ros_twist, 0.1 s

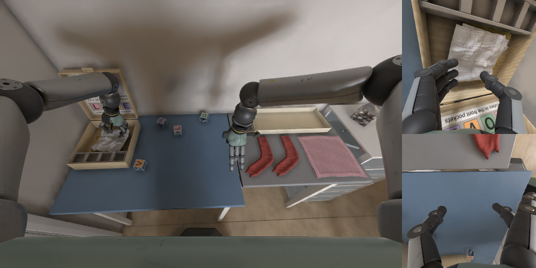R 499 -137 948, -3 6 -100, -99 -11 3, 90, tips 0 -54 145, 23 99 132, 0 53 146, -23 103 129. L 628 457 924, -1 34 -94, -12 93 34, 42, tips 0 31 145, 23 -29 146, 0 -29 147, -23 -29 147. Base. Head 0 52. Camera 132 1 1546, 61 0 -79, 0 -100 0

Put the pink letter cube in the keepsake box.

right_twist: {linear: {x: 0.000, y: 0.000, z: 0.000}, angular: {x: 0.00, y: 0.00, z: 0.00}}
right_gripper: {position: 0.090}
right_thumb: {thumb_x: 0.000, thumb_y: 0.000, thumb_z: 0.000}
right_index: {index_x: 0.000, index_y: 0.000, index_z: 0.000}
right_middle: {middle_x: 0.000, middle_y: 0.000, middle_z: 0.000}
right_ring: {ring_x: 0.000, ring_y: 0.000, ring_z: 0.000}
left_twist: {linear: {x: -0.002, y: 0.028, z: 0.051}, angular: {x: -0.13, y: 0.00, z: -0.05}}
left_gripper: {position: 0.044}
left_thumb: {thumb_x: 0.000, thumb_y: 0.000, thumb_z: 0.000}
left_index: {index_x: 0.000, index_y: 0.000, index_z: 0.000}
left_middle: {middle_x: 0.000, middle_y: 0.000, middle_z: 0.000}
left_ring: {ring_x: 0.000, ring_y: 0.000, ring_z: 0.000}
cmd_vel: {linear: {x: 0.000, y: 0.000}, angular: {z: 0.00}}
head: {pan: 0.00, tilt: 0.00}
